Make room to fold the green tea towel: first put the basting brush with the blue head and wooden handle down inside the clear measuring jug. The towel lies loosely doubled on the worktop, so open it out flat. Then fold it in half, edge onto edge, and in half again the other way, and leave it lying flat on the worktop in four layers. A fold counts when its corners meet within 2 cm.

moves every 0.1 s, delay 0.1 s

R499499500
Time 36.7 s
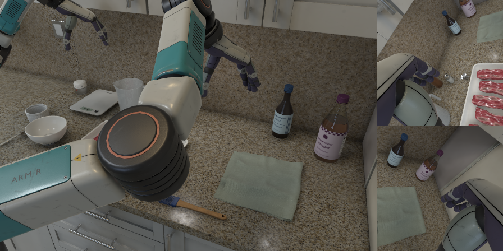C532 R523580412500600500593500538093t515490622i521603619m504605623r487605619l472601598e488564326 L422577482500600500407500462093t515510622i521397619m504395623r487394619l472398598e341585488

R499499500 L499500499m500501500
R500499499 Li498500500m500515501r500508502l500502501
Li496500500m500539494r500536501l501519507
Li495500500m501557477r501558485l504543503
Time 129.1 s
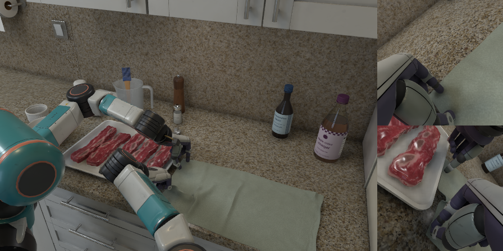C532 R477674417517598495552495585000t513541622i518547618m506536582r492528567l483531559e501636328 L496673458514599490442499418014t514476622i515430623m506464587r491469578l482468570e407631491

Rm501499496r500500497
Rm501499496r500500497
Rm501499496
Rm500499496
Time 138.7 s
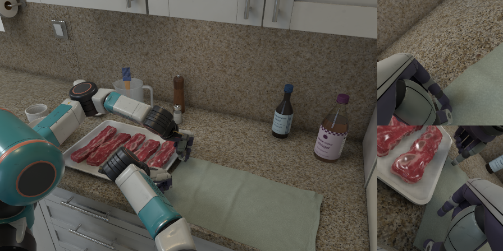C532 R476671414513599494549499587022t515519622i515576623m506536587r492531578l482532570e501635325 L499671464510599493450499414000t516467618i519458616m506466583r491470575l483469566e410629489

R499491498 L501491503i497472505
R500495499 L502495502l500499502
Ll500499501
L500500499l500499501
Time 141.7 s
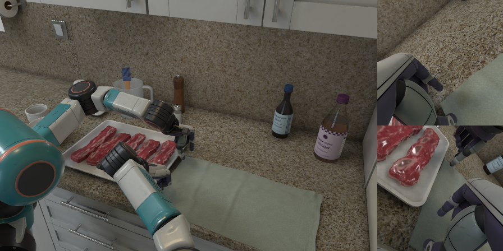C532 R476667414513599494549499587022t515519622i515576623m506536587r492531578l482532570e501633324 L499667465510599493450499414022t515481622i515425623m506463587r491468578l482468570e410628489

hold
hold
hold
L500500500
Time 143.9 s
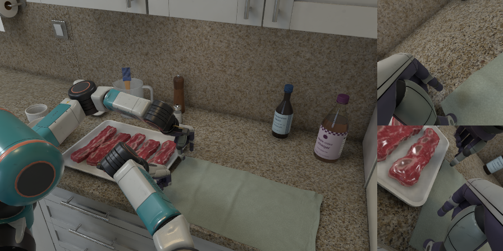C532 R476667414513599494549499587022t515519622i515576623m506536587r492531578l482532570e501633324 L499667465510599493450499414022t515481622i515425623m506463587r491468578l482468570e410628489

hold
hold
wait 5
L500500500
hold
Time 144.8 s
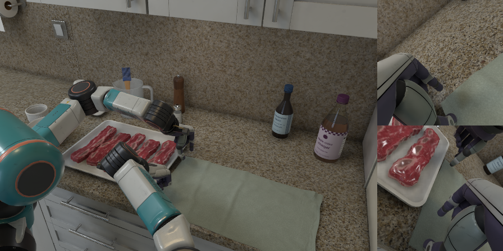C532 R476667414513599494549499587022t515519622i515576623m506536587r492531578l482532570e501633325 L499667465510599493450499414022t515481622i515425623m506463587r491468578l482468570e410628489

hold
hold
hold
L500499499
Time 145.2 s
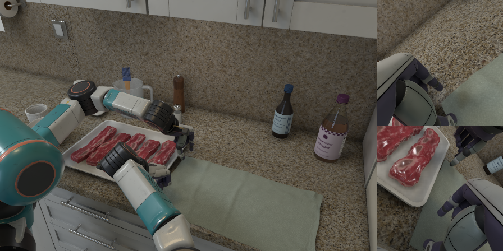C532 R476667414513599494549499587022t515519622i515576623m506536587r492531578l482532570e501633325 L499667465510599493450499414022t515481622i515425623m506463587r491468578l482468570e410628489

L501500499
hold
hold
hold
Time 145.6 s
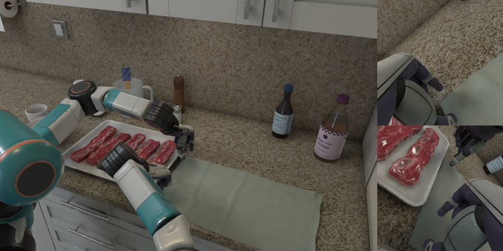C532 R476667414513599494549499587022t515519622i515576623m506536587r492531578l482532570e501633324 L499668465510599493450499414022t515481622i515425623m506463587r491468578l482468570e410628489

L499499500
L498499500
hold
hold
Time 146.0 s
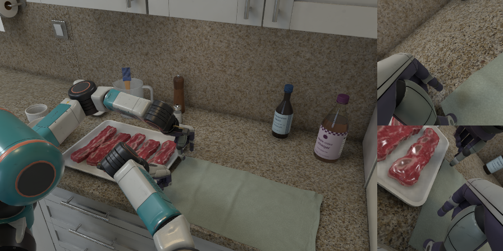C532 R476667414513599494549499587022t515519622i515576623m506536587r492531578l482532570e501633324 L499668465510599493450499414022t515481622i515425623m506463587r491468578l482468570e410628489

L500499500
hold
hold
hold
hold
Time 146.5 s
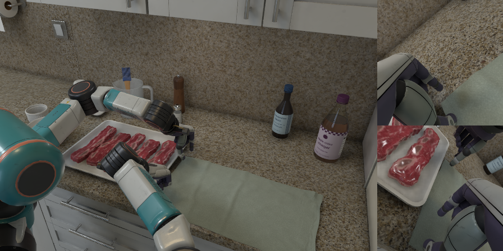C532 R476667414513599494549499587022t515519622i515576623m506536587r492531578l482532570e501633325 L499667465510599493450499414022t515481622i515425623m506463587r491468578l482468570e410628489

hold
L500500500
L500500501
hold
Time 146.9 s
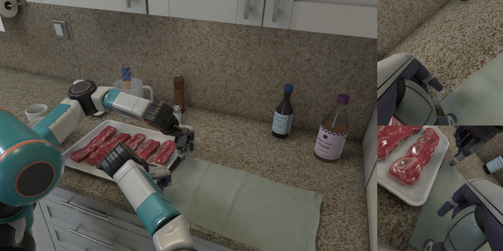C532 R476667414513599494549499587022t515519622i515576623m506536587r492531578l482532570e501633324 L499667465510599493450499414022t515481622i515425623m506463587r491468578l482468570e410628489

hold
hold
hold
hold
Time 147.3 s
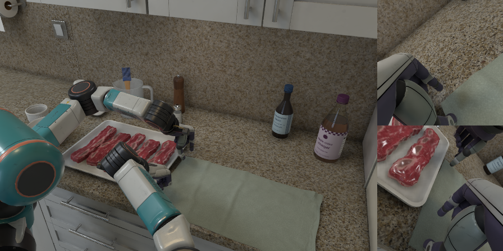C532 R476667414513599494549499587022t515519622i515576623m506536587r492531578l482532570e501633325 L499667465510599493450499414022t515481622i515425623m506463587r491468578l482468570e410628489

hold
hold
hold
hold
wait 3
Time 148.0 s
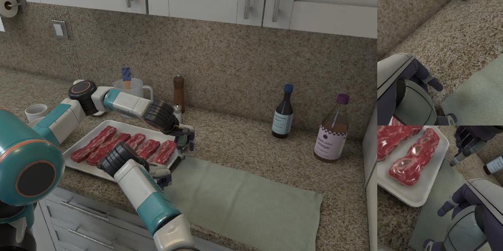C532 R477667414513599494549499587022t515519622i515576623m506536587r492531578l482532570e501633325 L499668465510599493450499414022t515481622i515425623m506463587r491468578l482468570e410628489

hold
L500500499
L501500498
hold
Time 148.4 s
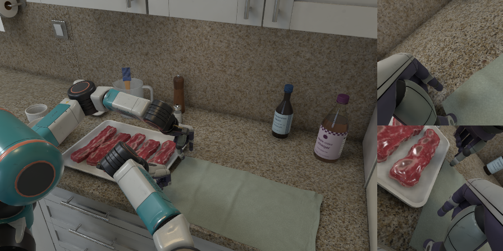C532 R476667414513599494549499587022t515519622i515576623m506536587r492531578l482532570e501633325 L499668465510599493450499414022t515481622i515425623m506463587r491468578l482468570e410628489

hold
hold
hold
hold
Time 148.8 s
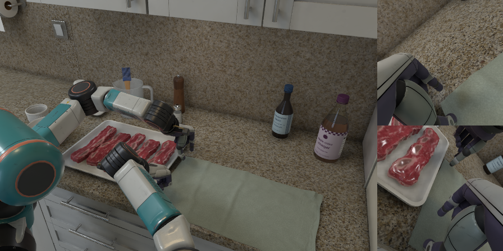C532 R476667414513599494549499587022t515519622i515576623m506536587r492531578l482532570e501633324 L499668465510599493450499414022t515481622i515425623m506463587r491468578l482468570e410628489

hold
hold
hold
hold
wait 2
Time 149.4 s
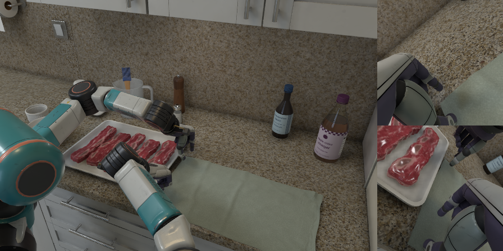C532 R477668414513599494549499587022t515519622i515576623m506536587r492531578l482532570e501633324 L500668465510599493449499414022t515481622i515425623m506463587r491468578l482468570e410628489

L498499500
hold
hold
L499499501
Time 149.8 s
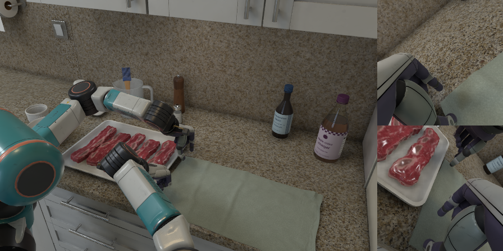C532 R476667414513599494549499587022t515519622i515576623m506536587r492531578l482532570e501633324 L499668465510599493450499414022t515481622i515425623m506463587r491468578l482468570e410628489

hold
hold
hold
hold
hold
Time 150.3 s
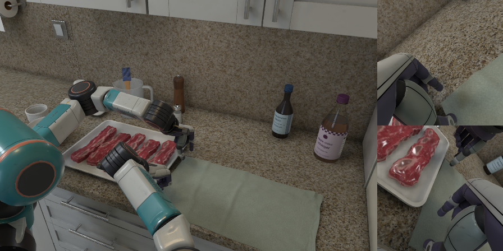C532 R476667414513599494549499587022t515519622i515576623m506536587r492531578l482532570e501633325 L499667465510599493450499414022t515481622i515425623m506463587r491468578l482468570e410628489

hold
hold
hold
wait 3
L499499498
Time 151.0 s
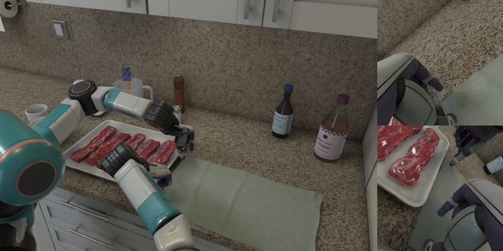C532 R477668414513599494549499587022t515519622i515576623m506536587r492531578l482532570e501633325 L499668465510599493450499414022t515481622i515425623m506463587r491468578l482468570e410628489

hold
hold
hold
hold
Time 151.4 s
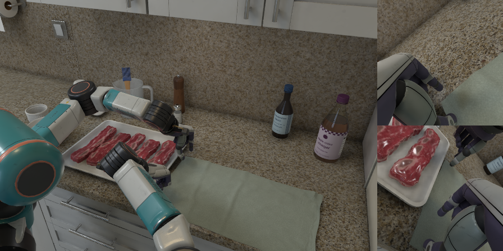C532 R476667414513599494549499587022t515519622i515576623m506536587r492531578l482532570e501633325 L499668465510599493450499414022t515481622i515425623m506463587r491468578l482468570e410628489

hold
hold
hold
L500499500
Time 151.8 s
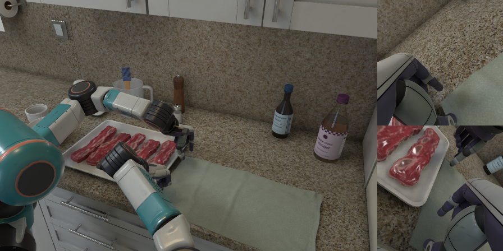C532 R476667414513599494549499587022t515519622i515576623m506536587r492531578l482532570e501633325 L499668465510599493450499414022t515481622i515425623m506463587r491468578l482468570e410628489

hold
hold
hold
hold
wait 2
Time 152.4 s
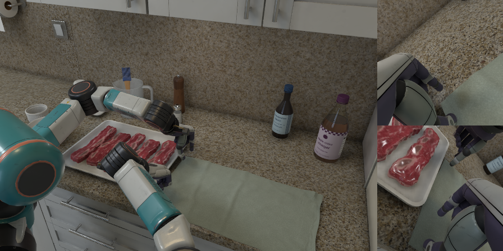C532 R476667414513599494549499587022t515519622i515576623m506536587r492531578l482532570e501633325 L499668465510599493450499414022t515481622i515425623m506463587r491468578l482468570e410628489

hold
hold
hold
hold
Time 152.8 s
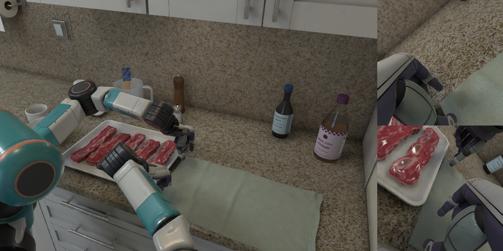C532 R476667413513599494549499587022t515519622i515576623m506536587r492531578l482532570e501633324 L499667465510599493449499414022t515481622i515425623m506463587r491468578l482468570e410628489

hold
hold
hold
hold
hold
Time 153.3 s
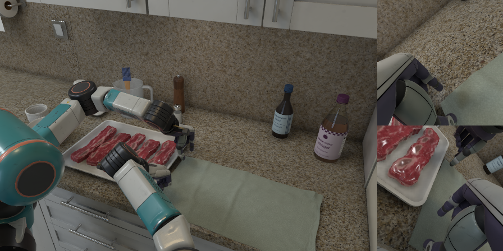C532 R476667414513599494549499587022t515519622i515576623m506536587r492531578l482532570e501633324 L499667465510599493450499414022t515481622i515425623m506463587r491468578l482468570e410628489

hold
hold
hold
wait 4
L499499500
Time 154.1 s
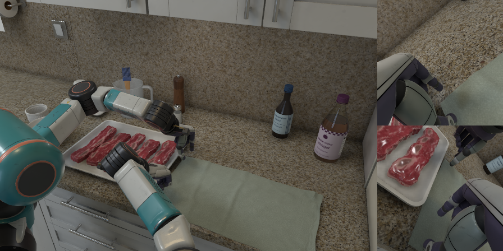C532 R477667414513599494549499587022t515519622i515576623m506536587r492531578l482532570e501633324 L499668465510599493450499414022t515481622i515425623m506463587r491468578l482468570e410628489

hold
L500500500
L501500499
hold
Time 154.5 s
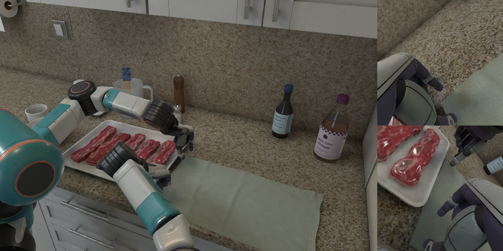C532 R476667414513599494549499587022t515519622i515576623m506536587r492531578l482532570e501633325 L499668465510599493450499414022t515481622i515425623m506463587r491468578l482468570e410628489

hold
hold
hold
hold
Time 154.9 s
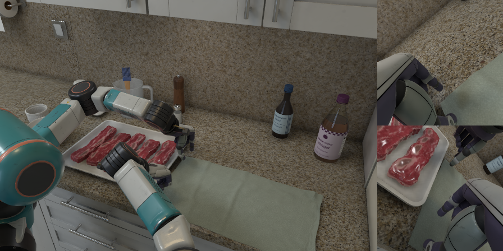C532 R476667414513599494549499587022t515519622i515576623m506536587r492531578l482532570e501633324 L499668465510599493450499414022t515481622i515425623m506463587r491468578l482468570e410628489

hold
hold
hold
hold
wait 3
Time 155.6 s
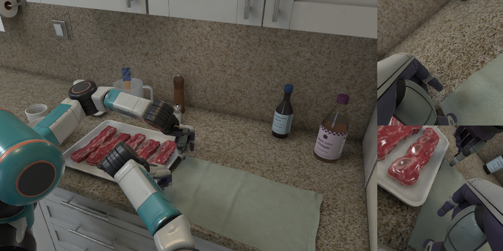C532 R477667414513599494549499587022t515519622i515576623m506536587r492531578l482532570e501633324 L500668465510599493449499414022t515481622i515425623m506463587r491468578l482468570e410628489

L498499500
hold
R499500500 L499500501
R498504497 L499504501
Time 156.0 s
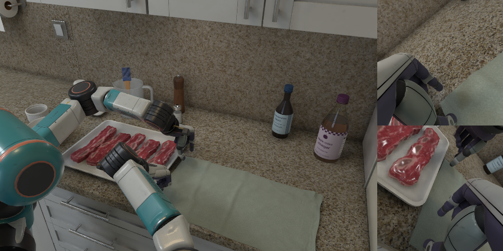C532 R476667414513599494549499587022t515519622i515576623m506536587r492531578l482532570e501633324 L499668465510599493450499414022t515481622i515425623m506463587r491468578l482468570e410628489

R497509494 L499509501499500501500
R498511495 L499511500
R499510497 L499509499
R499508499 L499508499
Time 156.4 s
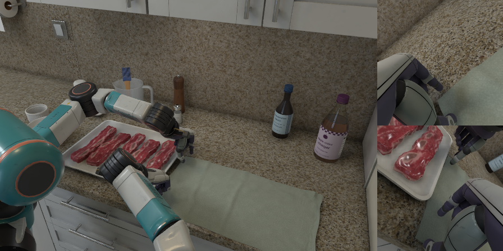C532 R476671412513599494549499587022t515519622i515576623m506536587r492531578l482532570e501635323 L499671465509599492450498414022t515481622i515425623m506463587r491468578l482468570e410629489

R500507499 L500507499
L501504500
L500501500
hold
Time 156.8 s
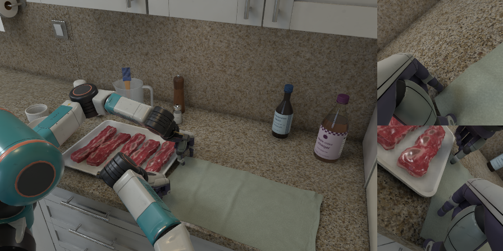C532 R475674412513599494549499587022t515519622i515576623m506536587r492531578l482532570e502636323 L499674465509599492450498414022t514481622i515425623m506463587r491468578l482468570e410631489

hold
hold
L500501499500500500500t501499500
hold
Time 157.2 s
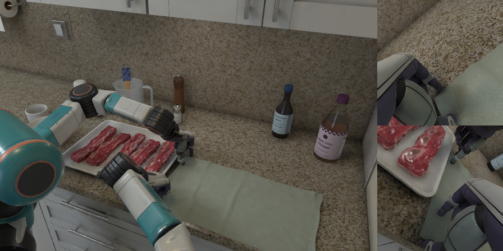C532 R475674412513599494549499587022t515519622i515576623m506536587r492531578l482532570e502636323 L499674465509599492450498414022t515481622i515425623m506463587r491468578l482468570e410631489

R500501500 L500501500
L501501500
Rt501501500
hold
hold
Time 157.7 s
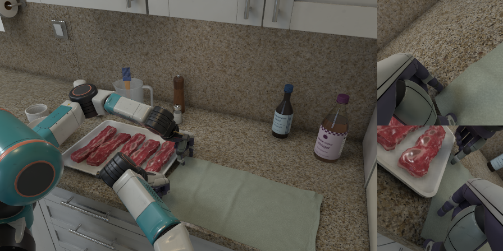C532 R475674412513599494549499587022t515519622i515576623m506536587r492531578l482532570e501636323 L499674465509599492450498414022t515481622i515425623m506463587r491468578l482468570e410631489

hold
hold
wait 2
Rt500501499
hold
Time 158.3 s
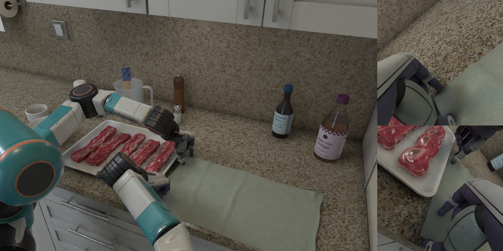C532 R475674412513599494549499587022t515519622i515576623m506536587r492531578l482532570e502636323 L499674465509599492449498414022t515481622i515425623m506463587r491468578l482468570e410631489

hold
Rt499501500
R499500500 Lt501500500
L499501500
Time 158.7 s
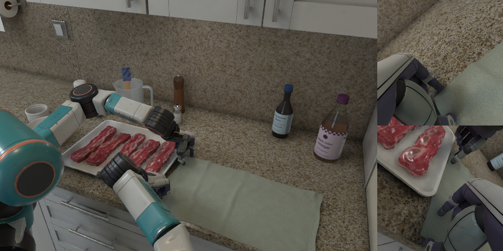C532 R475674411513599494549499587021t515520621i515576623m506536587r492531578l482532570e501636323 L499674465509599492449498414021t515480622i515425623m506463587r491468578l482468570e410631489

Rt500501501i500498500 L499501500t500498500i500510499
R501500501t500504501i500496500 Lt499496500i500512499e499496500
R501500502 L499501499
Rt500505500i500496500 L499501498t499496500i500503500
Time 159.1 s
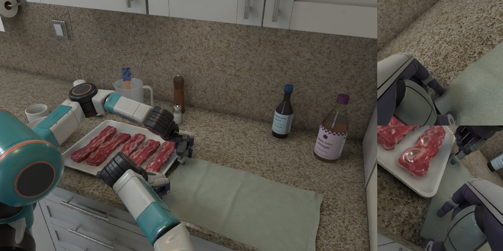C532 R475674412513599494549499587020t515520622i515573623m506536587r492531578l482532570e501636323 L499674465509599492450498414014t516478622i515434623m506463587r491468578l482468570e410630489

R501501502t501505500i500497500 L499501498499500501500t499496500i500501500
Rt501505500i500497500 L499501498i500502500
R502501501t501505500i500497500 L499501498t500496500i501504499
R502501502t501506500i500496500 Lt500495500i501505499
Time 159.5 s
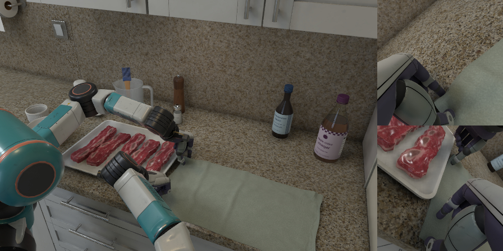C532 R476674413513599494549499587014t514523622i515569623m506536587r492531578l482532570e502636324 L498674464508599491450496414009t515474622i516437622m506463587r491468578l482468570e410630489

Rt500506500i500496500 L499501498i500501500
R501501502t500506499i500496499 Lt499496500i499496501
R501501502t500507499i500495499 L499501499t499496500i499497500
R501501502t501506500i500498500 L499501498t499496500i500502500
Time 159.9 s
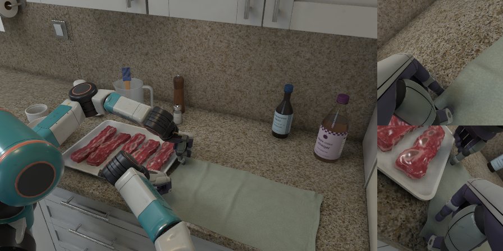C532 R476674413513599494549499587006t514529622i515564622m506536587r492531578l482532570e502637324 L498674463509599491450496414005t515470622i516437622m506463587r491468578l482468570e410630489

R501500502t501505500i500502501 Lt500495500i500501500
R501500502t501505500i500501500 L499501499t500496500i500499500
Rt501505500i501498500 L499500499499500500500t500496500i500501500
R500500501t501505500i500498500 L498500499t500497500i501504499
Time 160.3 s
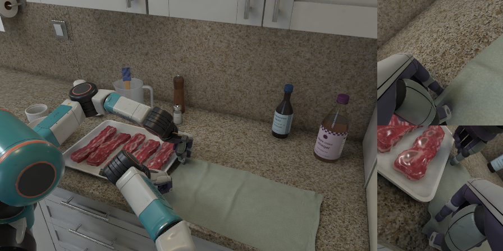C532 R477674414513599494549499587001t514534622i516564622m506536587r492531578l482532570e501637325 L497674463508599491450496414000t515464622i516438622m506463587r491468578l482468570e410630489

Rt501505500i499500500 Lt500497500
Rt501506500i500498500 Lt499497500
Ri501496499 Lt499497500i499495501
Rt500506499i501495499 Lt500497500i499494501
